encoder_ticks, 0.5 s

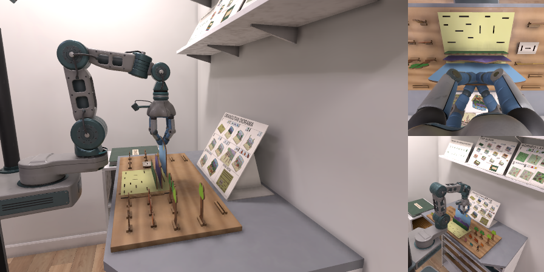R joints 9 2 -13 120 0 73 -46, 479 -73 186, 0 0 -100, 81 58 0, 5, tips 0 -11 157, 11 0 157, 0 13 156, -13 0 157. Torso joints 571. Base. Camera 200 -1030 410, 42 88 -20, 90 -43 1
2149,2067,1896,3417,2049,2879,1522,5,0,-11,157,11,0,157,0,13,156,-13,0,157,571,0,0,2048

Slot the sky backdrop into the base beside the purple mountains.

2148,2066,1899,3429,2051,2864,1522,0,0,7,146,-15,-1,139,-1,-12,140,16,-1,137,571,0,0,2048
